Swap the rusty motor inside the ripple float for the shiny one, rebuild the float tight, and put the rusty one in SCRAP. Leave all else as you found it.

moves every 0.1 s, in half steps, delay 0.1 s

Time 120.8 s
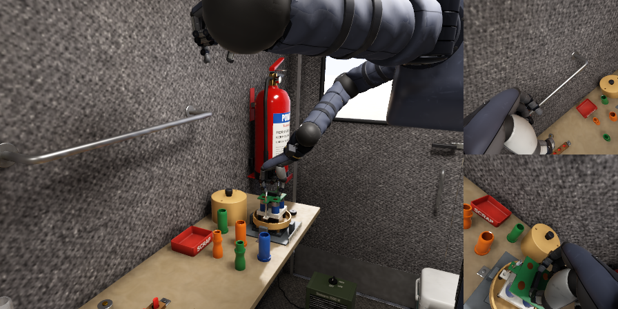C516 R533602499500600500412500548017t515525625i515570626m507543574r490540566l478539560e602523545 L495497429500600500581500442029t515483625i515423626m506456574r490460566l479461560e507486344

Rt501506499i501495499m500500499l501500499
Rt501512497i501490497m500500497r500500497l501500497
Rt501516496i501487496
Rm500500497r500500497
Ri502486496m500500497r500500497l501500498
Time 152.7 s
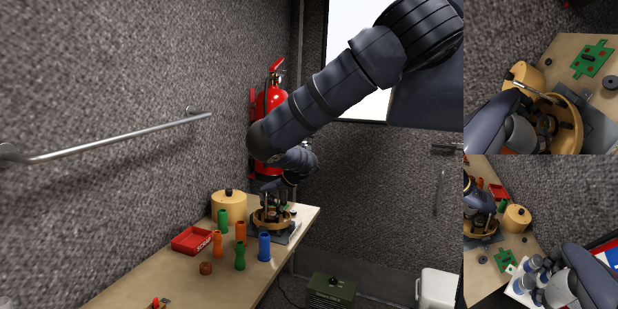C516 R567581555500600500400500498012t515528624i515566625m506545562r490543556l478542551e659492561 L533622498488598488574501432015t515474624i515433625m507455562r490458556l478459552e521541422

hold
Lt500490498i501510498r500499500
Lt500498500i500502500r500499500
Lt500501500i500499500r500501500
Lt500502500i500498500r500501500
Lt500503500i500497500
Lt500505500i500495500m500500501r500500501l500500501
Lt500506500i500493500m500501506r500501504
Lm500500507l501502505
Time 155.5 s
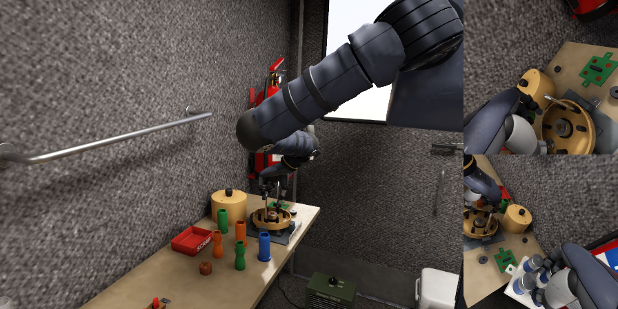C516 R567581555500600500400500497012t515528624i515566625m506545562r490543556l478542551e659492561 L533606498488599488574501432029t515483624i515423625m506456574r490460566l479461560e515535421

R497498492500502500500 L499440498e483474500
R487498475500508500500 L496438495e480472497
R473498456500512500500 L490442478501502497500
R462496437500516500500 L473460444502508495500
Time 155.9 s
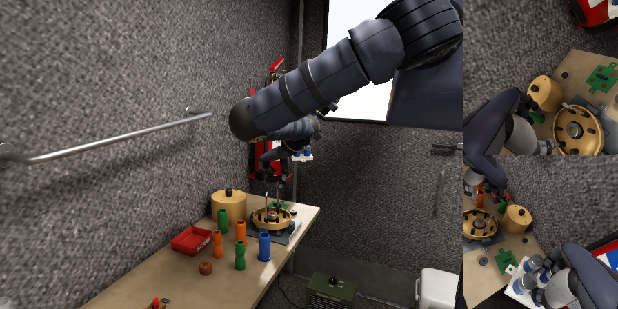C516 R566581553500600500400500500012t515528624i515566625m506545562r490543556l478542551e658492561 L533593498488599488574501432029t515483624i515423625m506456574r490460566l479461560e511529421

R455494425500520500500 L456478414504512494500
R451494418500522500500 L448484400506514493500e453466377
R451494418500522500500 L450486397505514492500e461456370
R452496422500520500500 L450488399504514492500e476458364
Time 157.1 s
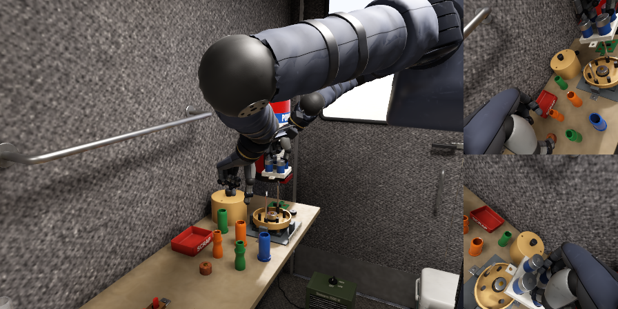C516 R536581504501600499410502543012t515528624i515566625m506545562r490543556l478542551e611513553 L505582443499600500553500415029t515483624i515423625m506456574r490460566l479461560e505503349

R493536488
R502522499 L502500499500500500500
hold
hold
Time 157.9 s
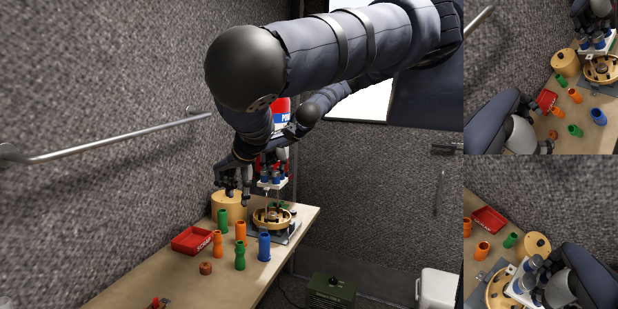C516 R533587500501600499412502547012t515528624i515566625m506545562r490543556l478542551e605519549 L504581441500600500552500415029t515483624i515423625m506456574r490460566l479461560e506502346

R502504499498500505500
R503508497
R501510497499500503500
R500510500
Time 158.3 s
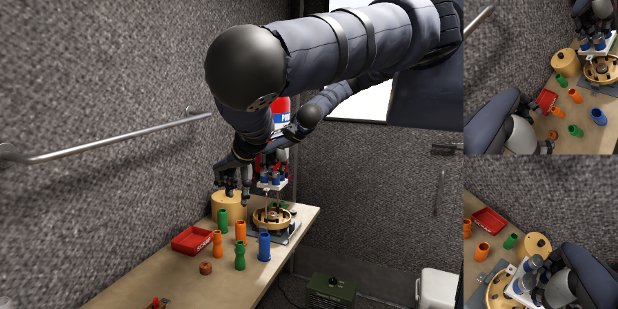C516 R533588499499600498412500547012t515528624i515566625m506545562r490543556l478542551e607520549 L504581441500600500552500415029t515483624i515423625m506456574r490460566l479461560e506502346

R500508500
R502508499
R502506499
hold
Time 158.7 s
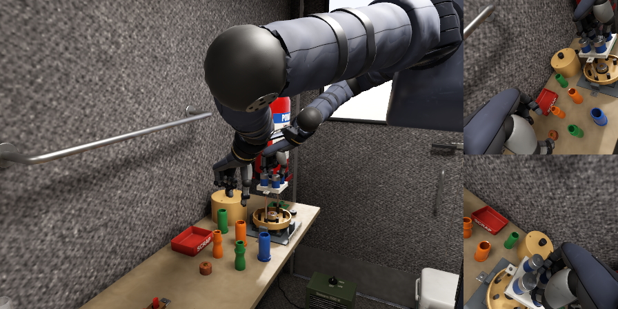C516 R533591499498600498412500547012t515528624i515566625m506545562r490543556l478542551e607521549 L504581441500600500552500415029t515483624i515423625m506456574r490460566l479461560e506502346

hold
R500502500
R500516500
R500534500e497512492
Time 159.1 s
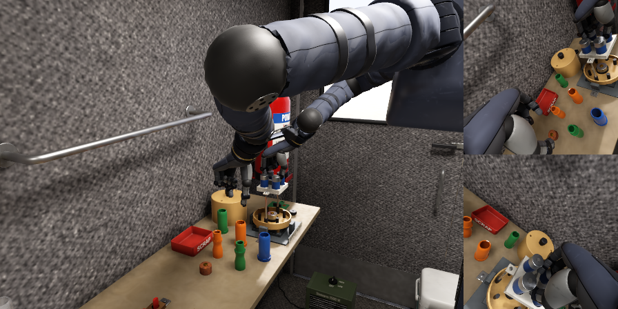C516 R533592500498600498412500547012t515528624i515566625m506545562r490543556l478542551e607522548 L504581441500600500552500415029t515483624i515423625m506456574r490460566l479461560e506502346

R500542500e497516491
R500544500e500522489
R502546499e502524487
R502546499e502522487
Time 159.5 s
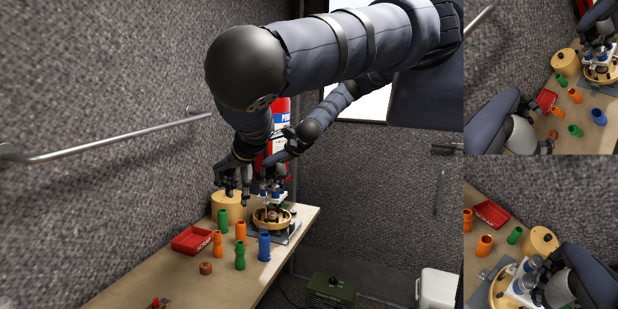C516 R533601500499600498412500547012t515528624i515566625m506545562r490543556l478542551e607526546 L504581441500600500552500415029t515483624i515423625m506456574r490460566l479461560e506502346

R500540500e500520487
R500532500e500516489
R502524499e499512492
R502518499t500512497i502487497
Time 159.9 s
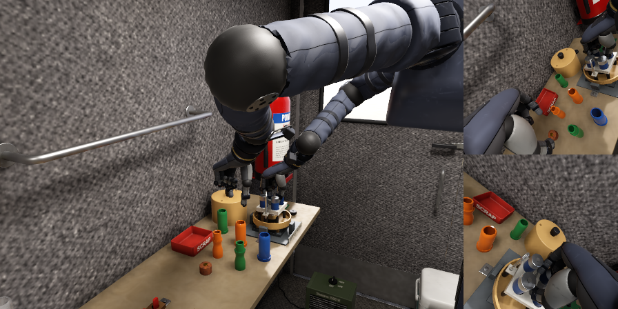C516 R533610499499600498412500547012t516528624i515566625m506545562r490543556l478542551e607530544 L504581441500600500552500415029t515483624i515423625m506456574r490460566l479461560e506502346

Rt500504499i501496499
Rt500499500i500501500
Rt500498500i500502500
R501502502t500497500i500503500
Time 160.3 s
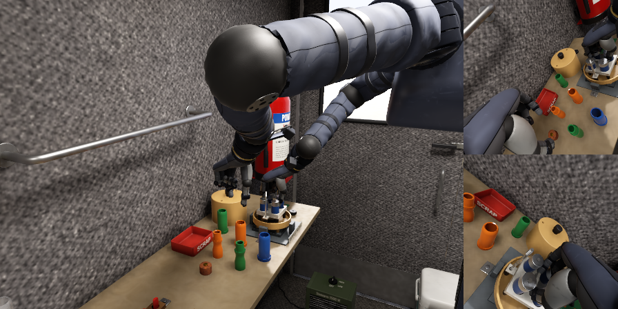C516 R533612499498600498412500547014t515527624i515567626m506545562r490543556l478542551e607531543 L504581441500600500552500415029t515483624i515423625m506456574r490460566l479461560e506502346

Rt500496500i500504500
Rt500491500i500508500m500499505r500498504l500499501
R502500499t500493500m500498508r500499504l500498505
Rm500499509r500498507
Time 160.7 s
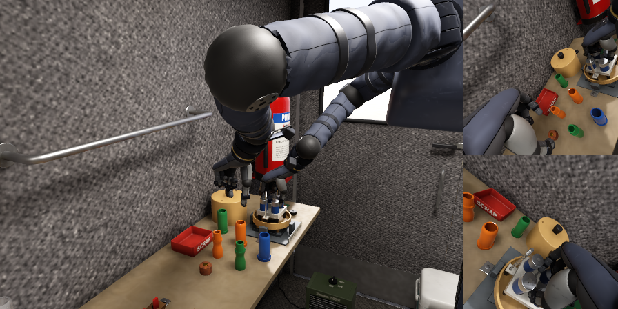C516 R533612499498600498412500547021t515522624i515572626m506545563r490542556l478541551e607531543 L504581441500600500552500415029t515483624i515423625m506456574r490460566l479461560e506502346

Rm500500506l500499504
Rm500500505r500500504l500500504
Rm500500506r500500502l500500504
Rr500500502l500500504
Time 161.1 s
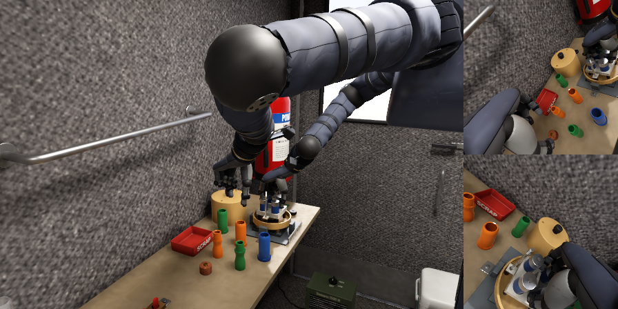C516 R533612499498600498412500547027t515518624i515576626m506544573r490540563l478539557e607531543 L504581441500600500552500415029t515483624i515423625m506456574r490460566l479461560e506502346

Rm500501504r500500502l501500503
R501500502m500501501
Rm500500501r500500501l501499501
hold
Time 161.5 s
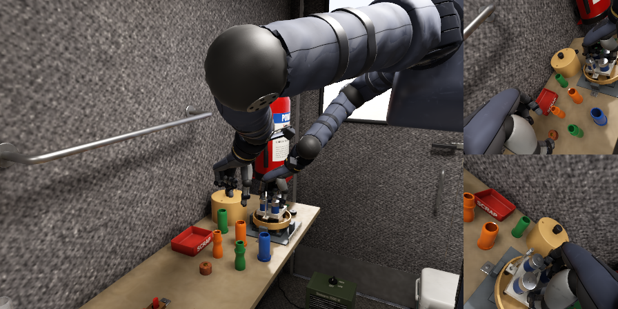C516 R533612499498600498412500547028t515517624i515576626m506544577r490541566l479539561e607531543 L504581441500600500552500415029t515483624i515423625m506456574r490460566l479461560e506502346

Rm500500499
R500500500
hold
Rm499500498
R500496500m500500498l499500499
R500478500
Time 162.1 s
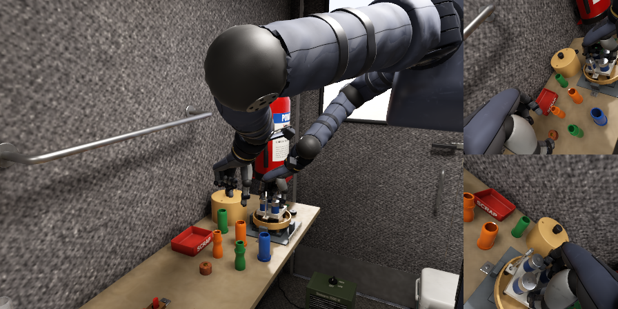C516 R533612499499600498412500547028t515517624i515576626m506544576r490540566l479539561e607531543 L504581441500600500552500415029t515483624i515423625m506456574r490460566l479461560e506502346

R501460502
R501450502l500500499
R501446502e497470516
R499444498e495468515
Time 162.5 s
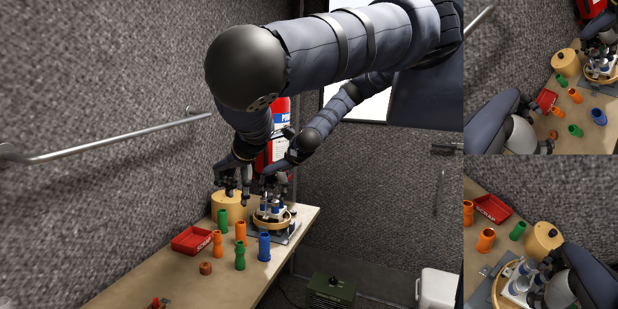C516 R533605500498600498412500547028t515517624i515576626m506544574r490540566l478539560e608528545 L504581441500600500552500415029t515483624i515423625m506456574r490460566l479461560e506502346

R500444500e497470516
R502446510e504470518
R506450523
R513468553
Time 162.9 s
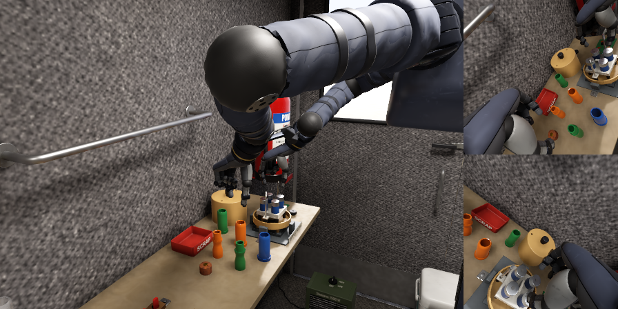C516 R533593500498600498412500547028t515517624i515576626m506544574r490540566l479539560e607521549 L504581441500600500552500415029t515483624i515423625m506456574r490460566l479461560e506502346

R520490584502500499500
R523506598501502497500e561470533
R523516598501502497500e556474526
R522534588e549486518
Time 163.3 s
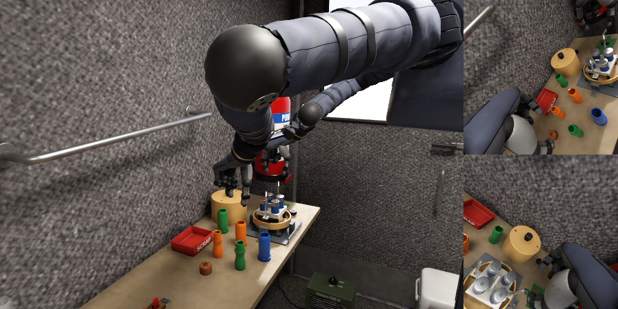C516 R537589516499600499412500548028t515517624i515576626m506544574r490540566l479539560e618515555 L504581441500600500552500415029t515483624i515423625m506456574r490460566l479461560e506502346

R521552580502500499500
R517568570
R514576561
R511580547
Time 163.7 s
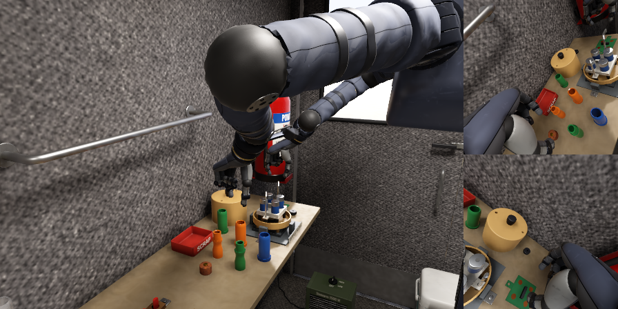C516 R541600534500600499412500548028t515517624i515576626m506544574r490540566l479539560e627515558 L504581441500600500552500415029t515483624i515423625m506456574r490460566l479461560e506502346

R507580531502502499500e495534485
R503566514e488530485
R501548502e491526486
R502524499
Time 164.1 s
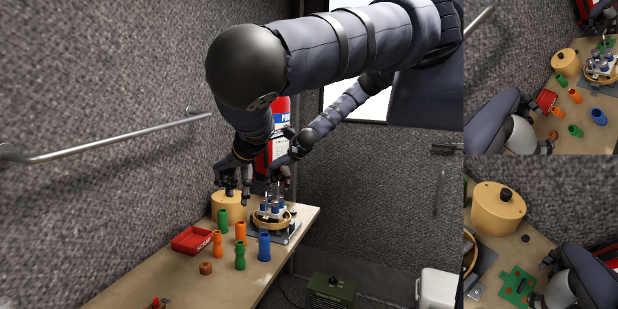C516 R543616541501600500413501549028t515517624i515576626m506544574r490540566l479539560e626522555 L504581441500600500552500415029t515483624i515423625m506456574r490460566l479461560e506502346

R502506499
R500500500
hold
R498502501
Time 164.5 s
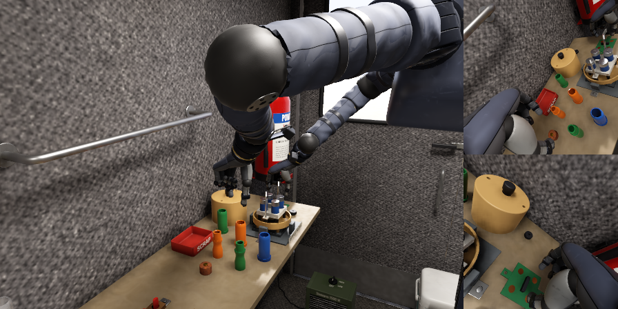C516 R543619541500600500413500549028t515517624i515576626m506544574r490540566l479539560e626524554 L504581441500600500552500415029t515483624i515423625m506456574r490460566l479461560e506502346

R500518500
R499536498
R501544497
R500540500
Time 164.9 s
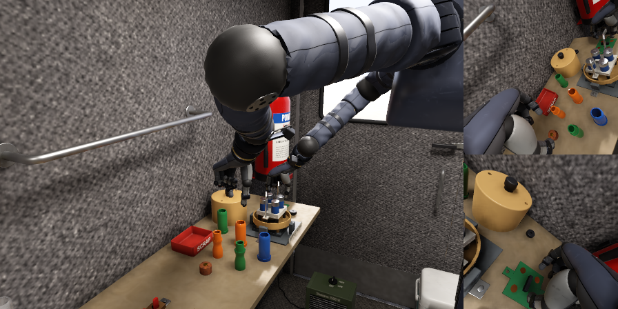C516 R543623541501600500413501549028t515517624i515576626m506544574r490540566l479539560e625527552 L504581441500600500552500415029t515483624i515423625m506456574r490460566l479461560e506502346

R500530500
R500518500t500504500i500495500
R499510498t500511500i500488500
Rt500505500i501495499r500500499
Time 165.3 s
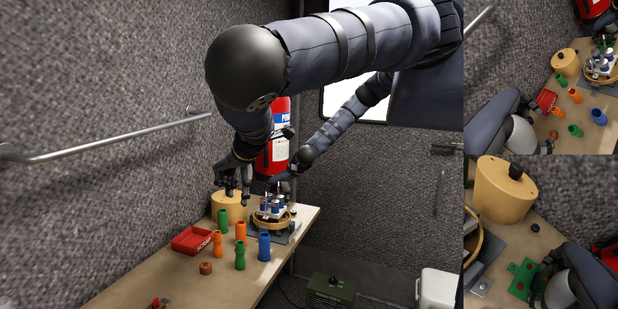C516 R543630541501600500413500549026t515518624i515575626m506544574r490540566l479539560e624531550 L504581441500600500552500415029t515483624i515423625m506456574r490460566l479461560e506502346

Rt500501500i500496499r499500500
Rt500501500i500495499
Rt500507498i500489498m500500498r500500499l500501498
Rt501513497i502485497m500500497r500500497l501500497
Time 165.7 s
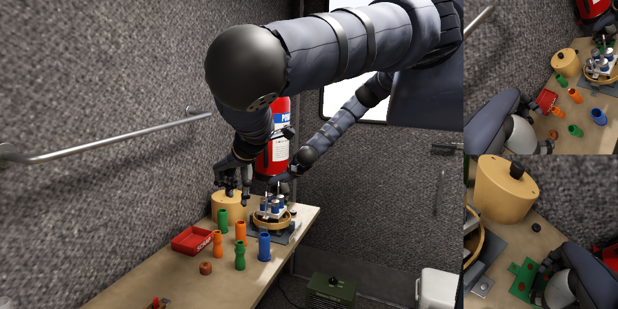C516 R543631541500600500413500549018t515523624i515568625m506544574r490540566l478539560e624531549 L504581441500600500552500415029t515483624i515423625m506456574r490460566l479461560e506502346

Rt501515496i502486496m500500497l501501497
Rt501515497m500500497r500500497l501501497
Rm500500497r500500497
Rm500500497l500500498
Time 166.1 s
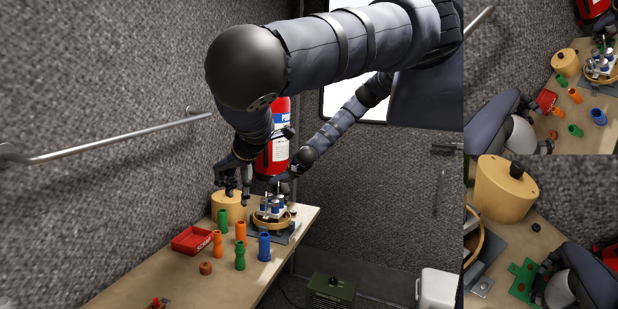C516 R543631541500600500413500549016t515524624i515566625m507544571r490540563l479540556e624531549 L504581441500600500552500415029t515483624i515423625m506456574r490460566l479461560e506502346

R501498502m500500497r500500497l500500498
R500488500
R502476499m500500497r500501497l500501498e502482512
R500462500e504472518
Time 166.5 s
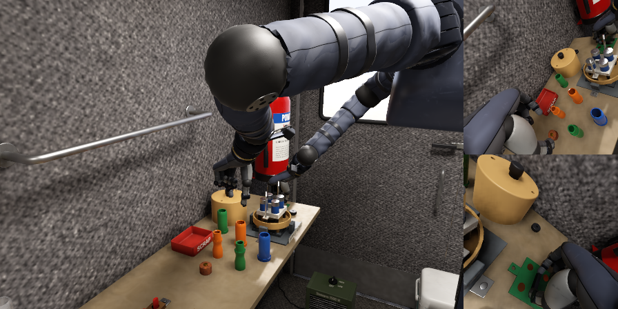C516 R543630541500600500413500549016t515524624i515566625m507544567r490540560l479540554e624531550 L504581441500600500552500415029t515483624i515423625m506456574r490460566l479461560e506502346

R500448500m500500497r500501498l500501498e509468520
R499426498e515458524
R498410494e516448526
R496400484m500501499r500501499l500501499e513448523
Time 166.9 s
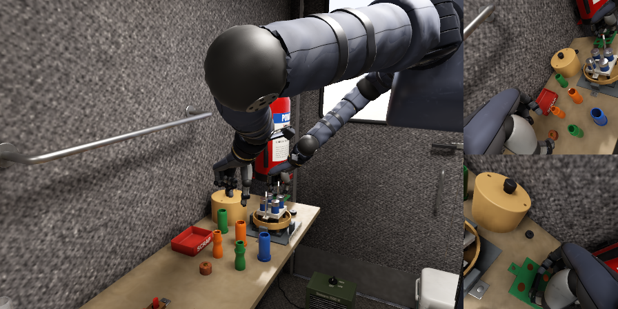C516 R543618541500600500413500549016t515524624i515566625m507544564r490541557l478541552e626524554 L504581441500600500552500415029t515483624i515423625m506456574r490460566l479461560e506502346

R493400470e505452519
R488404455e494460513
R485414442e481470507
R480432427e465484498 L500500500
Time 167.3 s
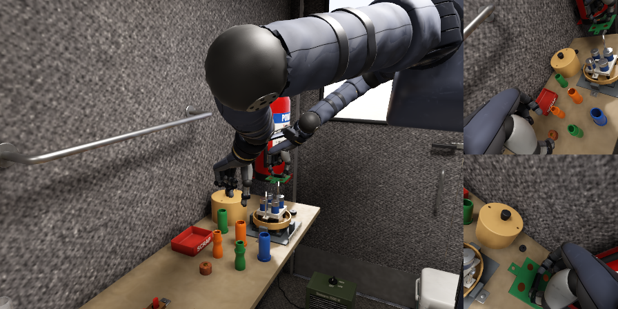C516 R542597535500600500413500549016t515524624i515566625m507545563r490542556l478542551e627514558 L504581441500600500552500415029t515483624i515423625m506456574r490460566l479461560e506502346

R477452413e446500488
R475470403e435510479
R474484399e427520469
R473494403e427524463
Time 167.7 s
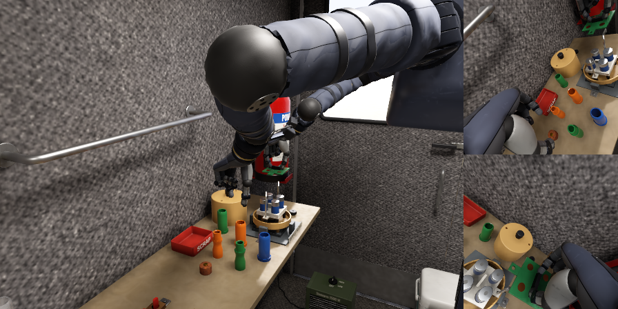C516 R537586517500600500413500549016t515524624i515566625m507545563r490542556l478542551e617513556 L504581441500600500552500415029t515483624i515423625m506456574r490460566l479461560e506502346

R478504412e437528461
R487522447e462526471
R495536481e488522485
R502528499
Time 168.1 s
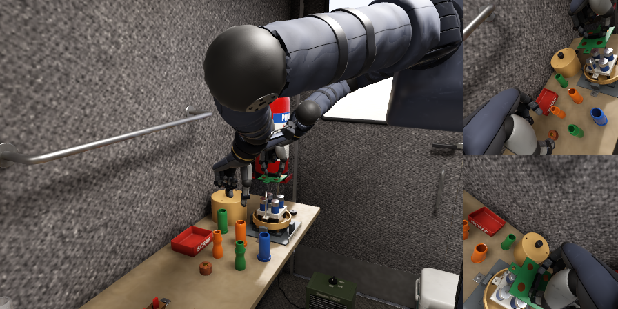C516 R532587499501600500413500549016t515524624i515566625m507545563r490542556l478542551e604518548 L504581441500600500552500415029t515483624i515423625m506456574r490460566l479461560e506502346

R503510501
hold
hold
hold
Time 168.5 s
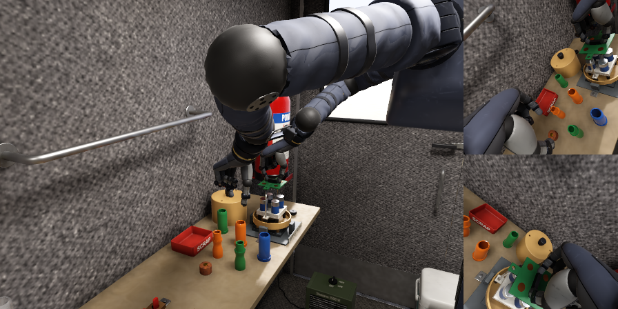C516 R533591499500600500413500549016t515524624i515566625m507545563r490542556l478542551e604520547 L504581441500600500552500415029t515483624i515423625m506456574r490460566l479461560e506502346

R498502501
R498508501
R500510500498498501500
R502510499
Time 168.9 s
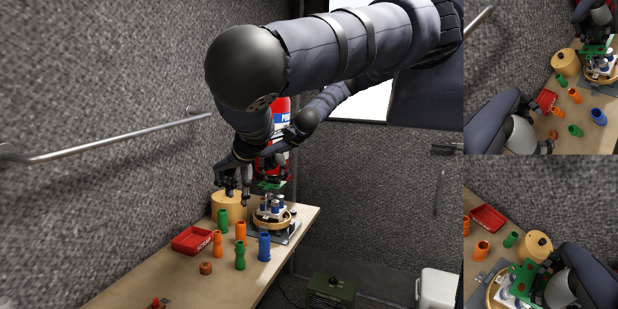C516 R532591499501600500413500549016t515524624i515566625m507545563r490542556l478542551e604521547 L504581441500600500552500415029t515483624i515423625m506456574r490460566l479461560e506502346

R501510502
R500512500
R500512500
hold
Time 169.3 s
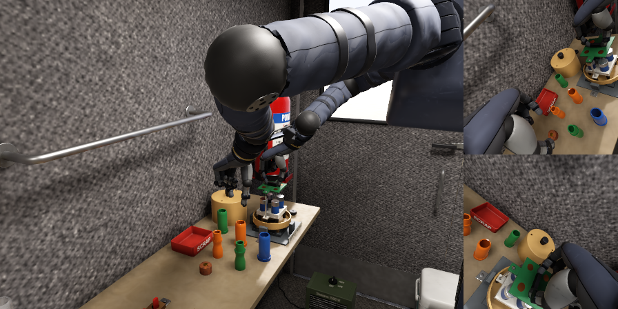C516 R532594499500600499412500548016t515524624i515566625m507545563r490542556l478542551e605522547 L504581441500600500552500415029t515483624i515423625m506456574r490460566l479461560e506502346

hold
hold
R500514500
R500528500
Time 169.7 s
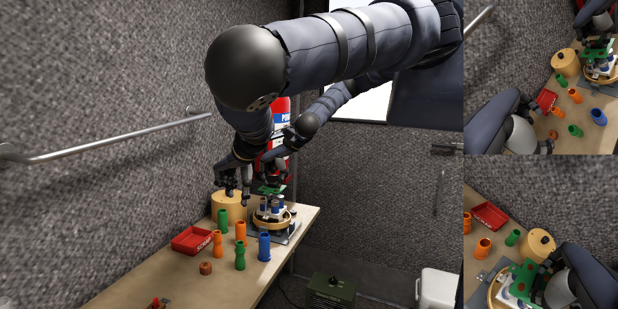C516 R532595499500600499412501548016t515524624i515566625m507545563r490542556l478542551e605522547 L504581441500600500552500415029t515483624i515423625m506456574r490460566l479461560e506502346

R502530499
R500522500
R500516500e496504495
R500512500t500511498i502490498r500501499e495500498
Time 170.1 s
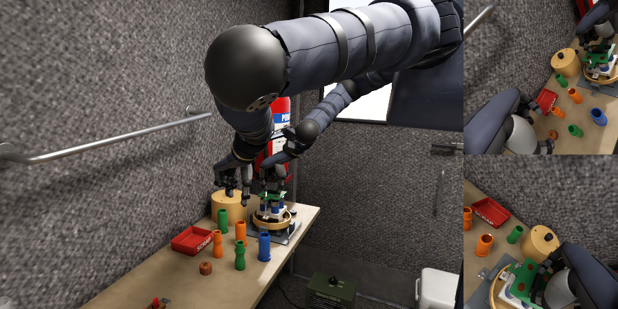C516 R532600499500600499412501548016t515524624i515566625m507545563r490542556l478542551e605526545 L504581441500600500552500415029t515483624i515423625m506456574r490460566l479461560e506502346

Rt500504499i501496499r500501500
Rt500499500i500501500r500499500
Rt500498500i500502500r500499500
Rt500497500i500503500
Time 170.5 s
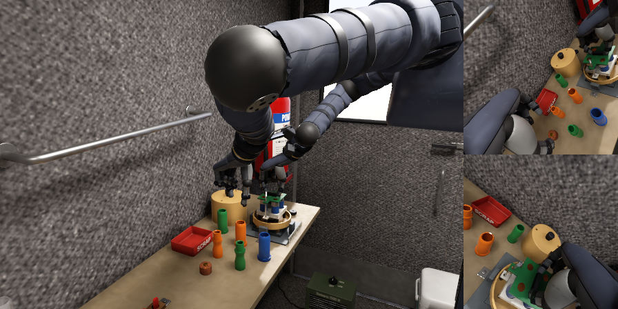C516 R532602499500600499412500548019t515522624i515567625m507545563r490542556l478542551e604526545 L504581441500600500552500415029t515483624i515423625m506456574r490460566l479461560e506502346

Rt500496500i500504500
Rt500495500i500507500m500499505r500498503l501498503
Rt500497500m500498507r500499506l501497505
Rt500499500i500504500m500499509r500499505l501498506
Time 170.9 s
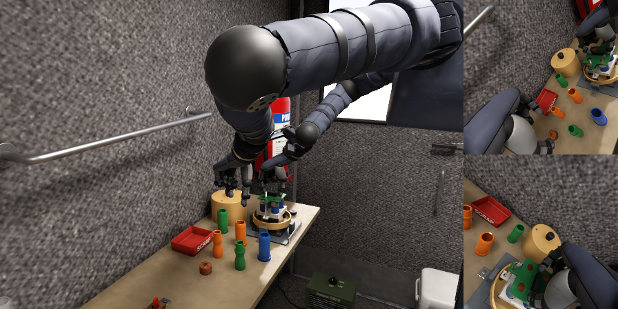C516 R532602499500600499412500548026t515518624i515573625m507544565r490541558l478541552e604526545 L504581441500600500552500415029t515483624i515423625m506456574r490460566l479461560e506502346

hold
Rm499501504r500500502l500500504
Rr500500502l500500502
Rl500500502
R500498500m500500501r500500502
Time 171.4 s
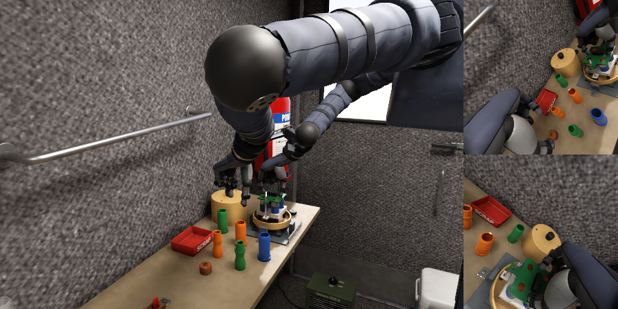C516 R532602499500600499412500548027t515517624i515576625m506544573r490540563l478539559e604526545 L504581441500600500552500415029t515483624i515423625m506456574r490460566l479461560e506502346

Rr500500502
Rr500500502
hold
hold
R500480500
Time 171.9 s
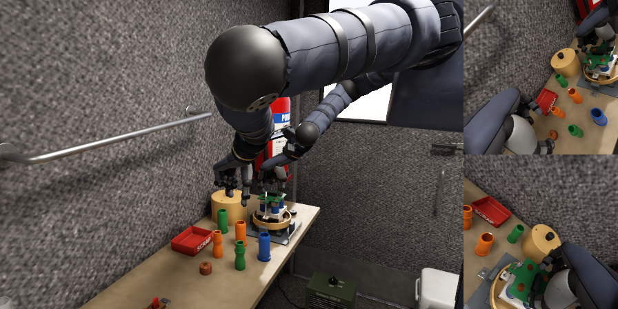C516 R532602499500600499412500548027t515517624i515576625m506544574r490540566l478539559e604525545 L504581441500600500552500415029t515483624i515423625m506456574r490460566l479461560e506502346

R500460500
R500450500
R497450503
R472460517e488470507
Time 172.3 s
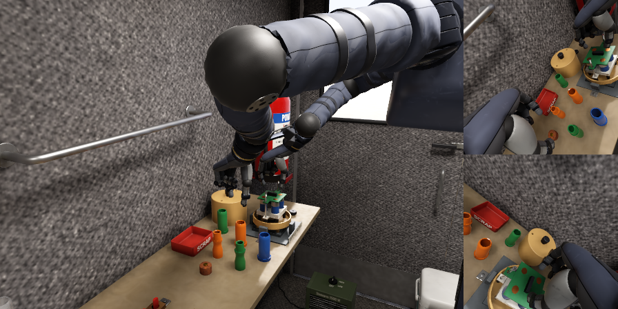C516 R532593499500600499412500548027t515517624i515576625m506544574r490540566l479539559e605523547 L504581441500600500552500415029t515483624i515423625m506456574r490460566l479461560e506502346

R446474533t500501500i500499500e478472499
R427488544e474480493
R420500549e470488488
R418510549e468496482
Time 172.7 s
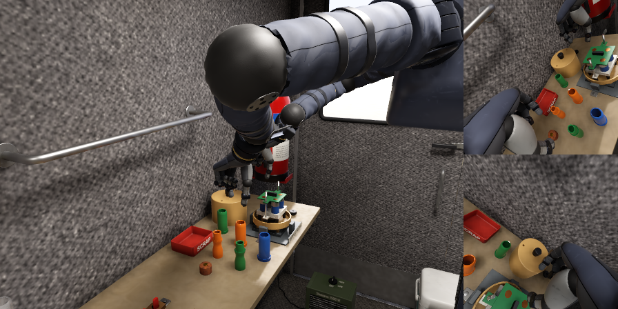C516 R520589506501600499412501548026t515518624i515575625m506544574r490540566l479539559e601517547 L504581441500600500552500415029t515483624i515423625m506456574r490460566l479461560e506502346

R420518549501500502500e466500476
R429526545e464508471
R438532540e467512469
R453530528
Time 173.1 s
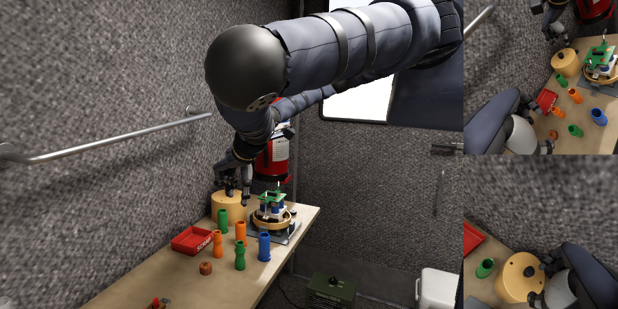C516 R504593517500600499412501548026t515518624i515575625m506544574r490540566l479539559e593517542 L504581441500600500552500415029t515483624i515423625m506456574r490460566l479461560e506502346

R467522521
R484512510
R497504503
hold
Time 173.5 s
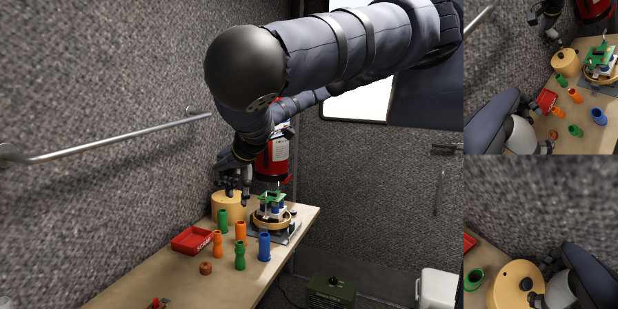C516 R497597520500600499412500548026t515518624i515575625m506544574r490540566l479539559e589519537 L504581441500600500552500415029t515483624i515423625m506456574r490460566l479461560e506502346

hold
R500520500
R500540500502500499500
R499546498
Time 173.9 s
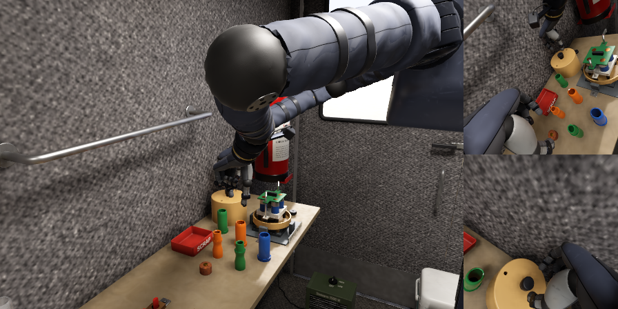C516 R498600520500600500412500548026t515518624i515575625m506544574r490540566l479539559e589520537 L504581441500600500552500415029t515483624i515423625m506456574r490460566l479461560e506502346

R500540500
R502532499
R502520499t500504500i500496500
R500510500t500512500i500488500
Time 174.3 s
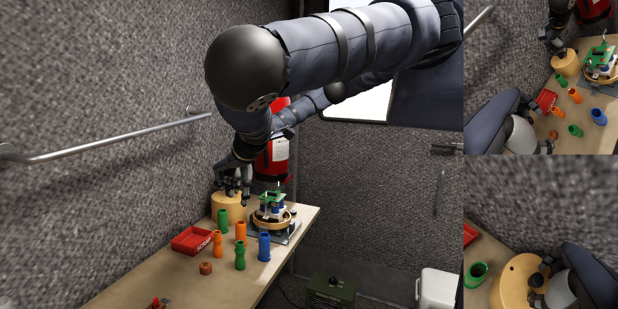C516 R498608520500600500412500548026t515518624i515575625m506544574r490540566l479539559e588525533 L504581441500600500552500415029t515483624i515423625m506456574r490460566l479461560e506502346

hold
Rt500505499i500495499
Rt501510497i502490497m500500497r500500498l500500498
Rt502517494i503483494r500500497
Rt502519494i503482494m500500497l501500497
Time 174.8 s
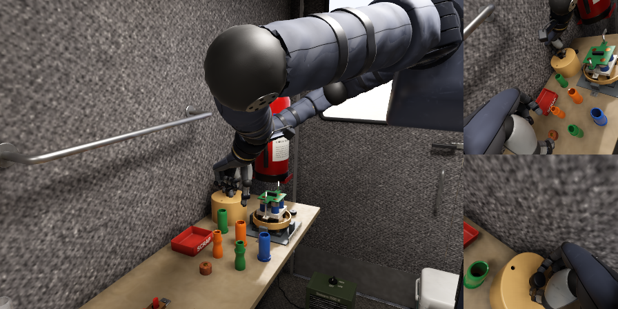C516 R497609520500600500412500548012t515528624i516566625m506544574r490540565l478539559e588526532 L504581441500600500552500415029t515483624i515423625m506456574r490460566l479461560e506502346

Rm500500497r500500497
Rt501517495m500500497r500500497l501501498
Rm500500497l500500498
Rm500500497r500500497l500500498
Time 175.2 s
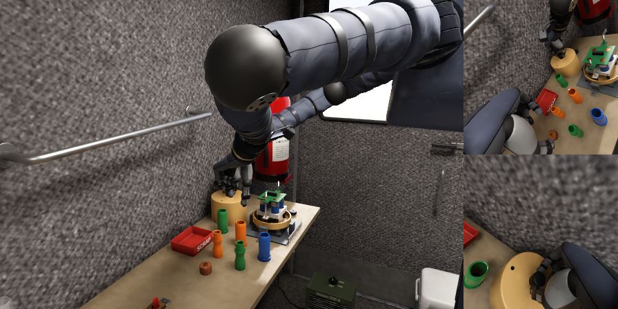C516 R497609520500600500412500548010t515529624i517565625m506544569r491540561l479540556e588526532 L504581441500600500552500415029t515483624i515423625m506456574r490460566l479461560e506502346

R501496502
R501486502t502517495m500500497r499501497l500501498e498488507
R500474500e500480513
R500462500m500500497l500501498e502476516
